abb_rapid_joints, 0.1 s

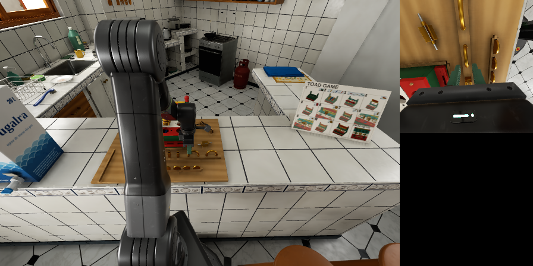R joints 32 35 99 0 46 -92, 387 -285 77, 0 0 -100, -86 51 0, 28. Torso joints 538. Base. Head -32 42. Camera -98 -45 675, 63 -39 -67, -53 -85 0
MoveAbsJ [32.5,34.9,99.2,0.2,45.8,-91.8], vmax, fine, tool0;
g_MoveTo 27.7;
Set_torso [537.6];
Set_base [0.0,0.0,0.0];
Set_head [-31.8,42.1];

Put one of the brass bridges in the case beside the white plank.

MoveAbsJ [32.5,36.6,99.9,0.2,43.4,-91.9], vmax, fine, tool0;
Set_base [0.1,0.0,0.0];
